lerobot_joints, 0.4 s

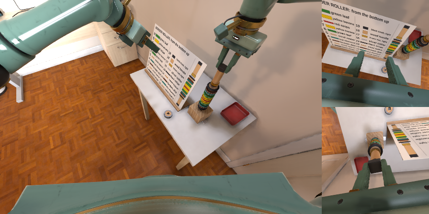R joints 129 45 -119 105 -99 95 -103, 479 -237 1045, 0 0 -100, 80 60 0, 25. L joints 91 28 -73 94 101 -75 -152, 580 12 1069, 35 -55 -76, -84 -54 0, 48. Torso joints 309. Base. Camera 146 -3 1330, 53 -2 -85, -5 -100 0
{"right_j1.pos": 129.2, "right_j2.pos": 45.2, "right_j3.pos": -119.1, "right_j4.pos": 104.8, "right_j5.pos": -99.0, "right_j6.pos": 94.7, "right_j7.pos": -103.1, "right_grip.pos": 23, "left_j1.pos": 91.2, "left_j2.pos": 28.5, "left_j3.pos": -73.2, "left_j4.pos": 94.2, "left_j5.pos": 100.7, "left_j6.pos": -74.9, "left_j7.pos": -152.0, "left_grip.pos": 44, "t1.pos": 309.2, "forward.pos": 0.0, "left.pos": 0.0, "turn_left.pos": 0.0}

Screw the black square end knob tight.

{"right_j1.pos": 127.6, "right_j2.pos": 45.9, "right_j3.pos": -116.7, "right_j4.pos": 105.0, "right_j5.pos": -101.0, "right_j6.pos": 96.6, "right_j7.pos": -62.5, "right_grip.pos": 0, "left_j1.pos": 91.2, "left_j2.pos": 28.5, "left_j3.pos": -73.2, "left_j4.pos": 94.3, "left_j5.pos": 100.6, "left_j6.pos": -74.9, "left_j7.pos": -152.0, "left_grip.pos": 44, "t1.pos": 309.2, "forward.pos": 0.0, "left.pos": 0.0, "turn_left.pos": 0.0}
